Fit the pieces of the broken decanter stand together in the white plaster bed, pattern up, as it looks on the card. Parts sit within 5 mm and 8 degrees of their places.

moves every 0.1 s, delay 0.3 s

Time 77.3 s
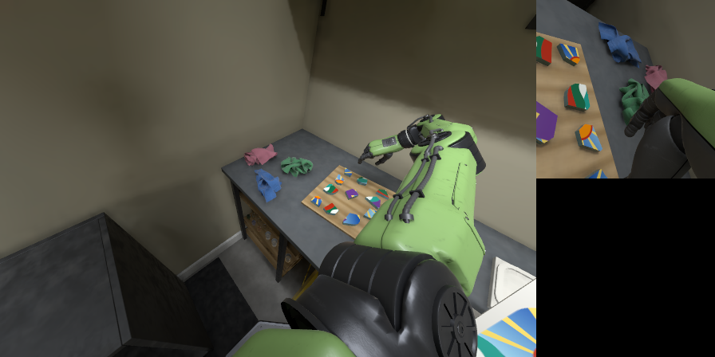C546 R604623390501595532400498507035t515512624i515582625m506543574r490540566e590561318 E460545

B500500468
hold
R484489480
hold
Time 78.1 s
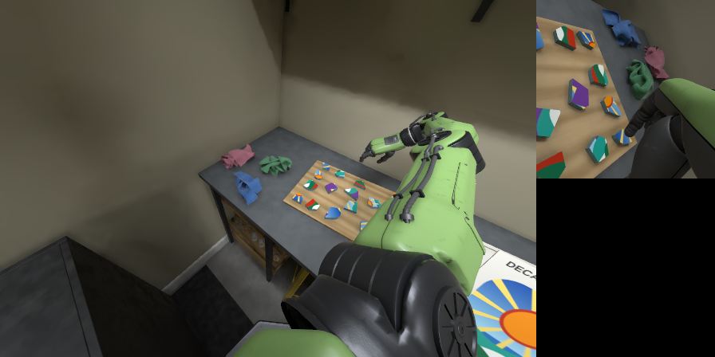C546 R605622389501595533400499507035t515512624i515582625m506543574r490540566e590560314 E460545

hold
hold
hold
hold
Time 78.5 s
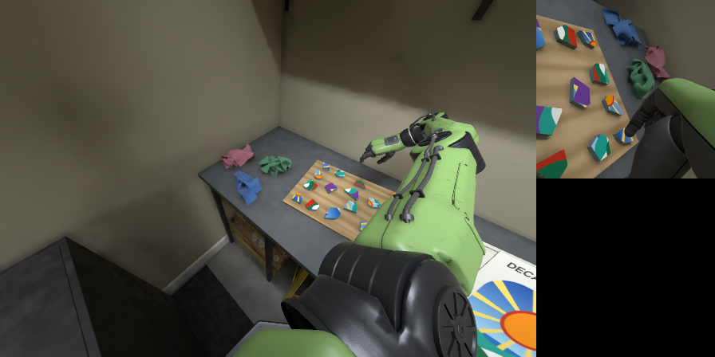C546 R604623389500595532400498507035t515512624i515582625m506543574r490540566e589561313 E460545

R491501486e500504500
R490507485e500511500
R490516485e500519500
R491522486e500523499
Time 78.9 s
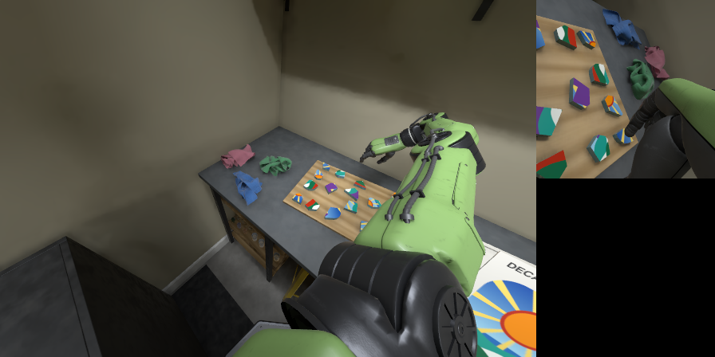C546 R604623389500595532400498507035t515512624i515582625m506543574r490540566e589561313 E460545

R491525486e501525499
R491522486e500524500
R491518486e500523500
R491510486e499519501
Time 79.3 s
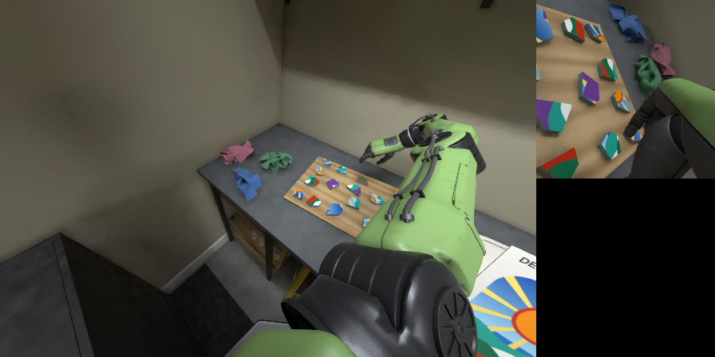C546 R604624389501595532400498507035t515512624i515582625m506543574r490540566e589560313 E460545

hold
hold
R491496486
hold
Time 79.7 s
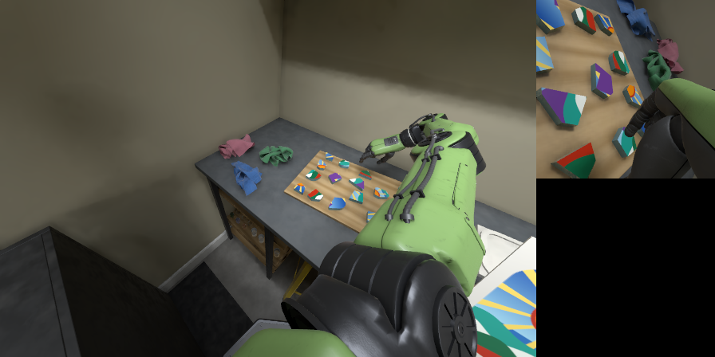C546 R604623389500595532400498507035t515512624i515582625m506543574r490540566e589560313 E460545

hold
R491505484499501499500
R490512483497502498500
R489516481
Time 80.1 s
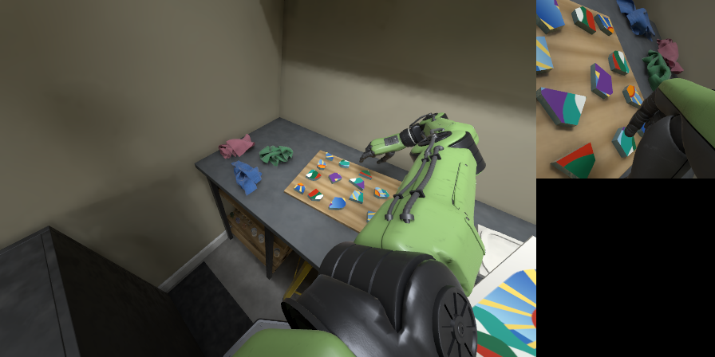C546 R605623389501595532400498507035t515512624i515582625m506543574r490540566e589561314 E460545

R490514482
R491511482
R491507483
R491505484501500500500
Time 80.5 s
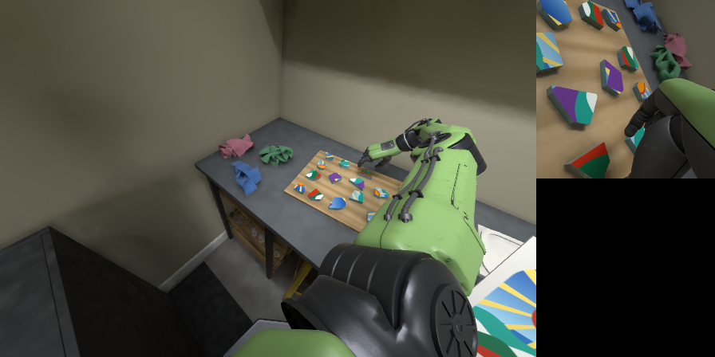C546 R604630387503596529400500509035t515512624i515582625m506543574r490540566e589561313 E460545

R491504486502501500500
R492504486503501500500
R492503486
R492502486502500499500
